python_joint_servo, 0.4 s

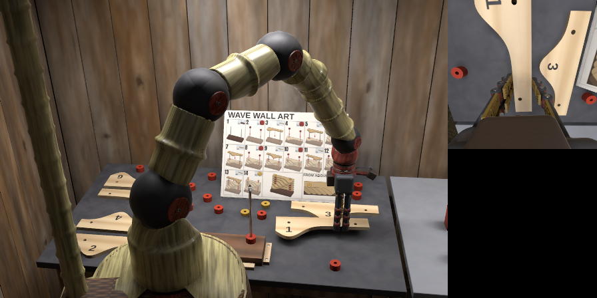R joints 49 33 39 72 0 36 -132, 444 -480 49, 0 0 -100, 99 -12 0, 43. Torso joints 288. Camera -888 -145 1015, 88 1 -47, -2 -100 -4
arm.servo_j([0.861, 0.569, 0.685, 1.250, 0.003, 0.627, -2.309])
arm.gripper.move(0.043)
torso.move(0.288)

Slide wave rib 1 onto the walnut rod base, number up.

arm.servo_j([0.791, 0.397, 0.667, 1.365, 0.007, 0.715, -2.227])
arm.gripper.move(0.030)
